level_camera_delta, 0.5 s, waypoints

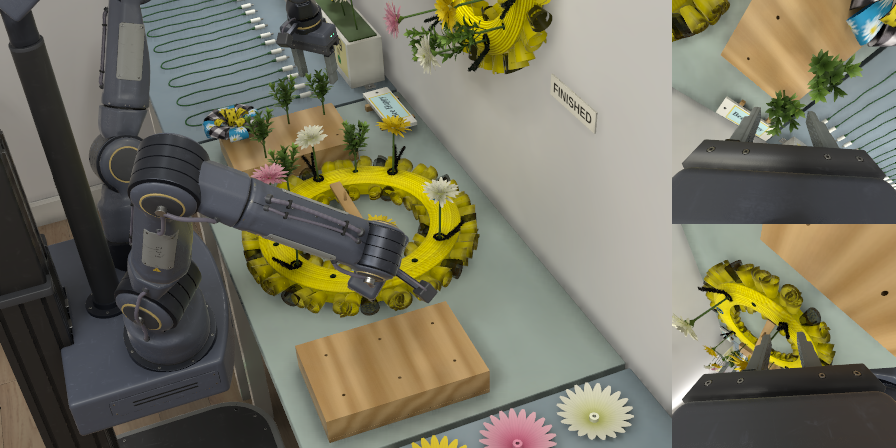R -34 1032 1208, -3 74 67, -57 54 -62, 37. L -138 986 1804, 7 99 12, -84 0 54, 66. Base. Camera 1136, -6 61 79, 99 10 0

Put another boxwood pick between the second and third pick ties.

R500500500 L502526503500500500500
